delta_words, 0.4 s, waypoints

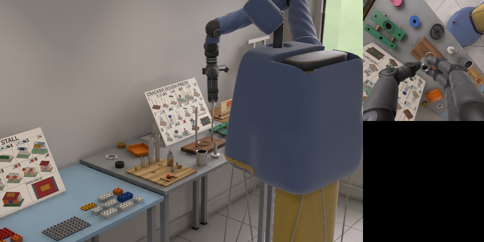R 160 819 2817, 3 100 -5, -1 -5 -100, 9, tips 0 -16 176, 15 16 178, -15 15 178. Base. Camera 1815, 0 32 95, 100 0 0

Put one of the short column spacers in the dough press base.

R right 6 down 129 near 1 cw 1 tipleft 26 close 9t500510495i500491497m500492497 B500500501
